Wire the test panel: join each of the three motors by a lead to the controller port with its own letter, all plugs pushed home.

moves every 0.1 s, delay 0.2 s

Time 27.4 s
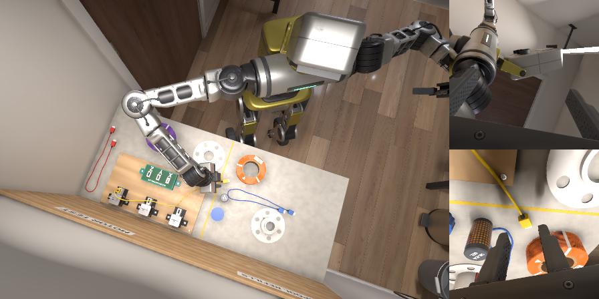C577 R491785284537593502494500600036e430707335 L652696344403477489525407473110e673730411

R510517500502493485496
R510519500502492485500
R508518500501494487500
R504515501500496492500
R502511501500498496500
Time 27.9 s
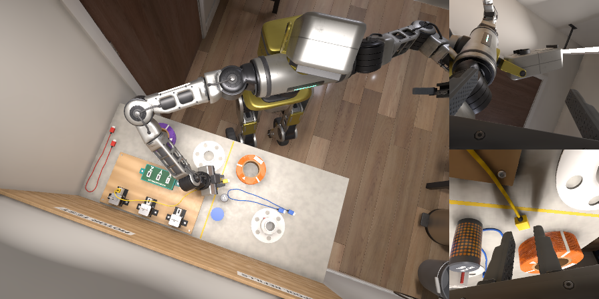C577 R496794284556582511483499598025e432710328 L652696344403477489525407473110e673730411

R501507500
R500504500
R500502500
R500501500500500500475
hold
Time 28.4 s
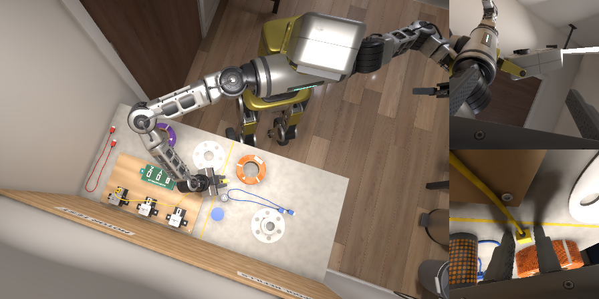C577 R497798285560579512480500598025e433711326 L652696344403477489525407473110e673730411

hold
hold
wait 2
R500495501
R500489501500500501500
R499480500501500504500
